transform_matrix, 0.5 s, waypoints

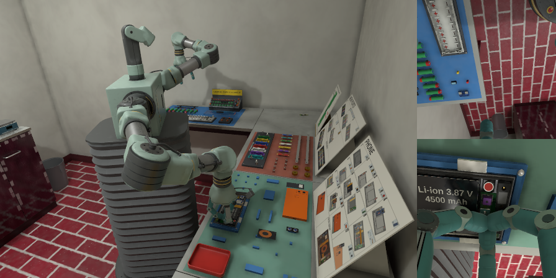R 329 -381 823, 0 1 -100, -74 -67 -1, 0, tips 0 -6 132, 6 4 132, -6 4 132. L 165 588 1122, 0 0 -100, 0 -100 0, 142, tips 0 82 147, 71 -41 147, -71 -41 147. Base. Camera 281 -1075 1450, 2 91 -42, 100 -4 -6
right matrix: 0.673 -0.739 0.004 0.329 -0.739 -0.673 0.008 -0.381 -0.003 -0.008 -1.000 0.823; gripper: 0.000; thumb: 0.000 -0.006 0.132; index: 0.006 0.004 0.132; middle: -0.006 0.004 0.132
left matrix: 1.000 0.000 -0.002 0.165 0.000 -1.000 -0.002 0.588 -0.002 0.002 -1.000 1.122; gripper: 0.142; thumb: 0.000 0.082 0.147; index: 0.071 -0.041 0.147; middle: -0.071 -0.041 0.147
base: 0.000 0.000 0.000

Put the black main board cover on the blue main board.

right matrix: 0.673 -0.739 0.003 0.329 -0.739 -0.673 0.007 -0.382 -0.003 -0.007 -1.000 0.848; thumb: 0.000 -0.001 0.129; index: -0.002 -0.001 0.127; middle: 0.002 -0.001 0.127
left matrix: 1.000 0.000 -0.002 0.164 0.000 -1.000 -0.001 0.587 -0.002 0.001 -1.000 1.123
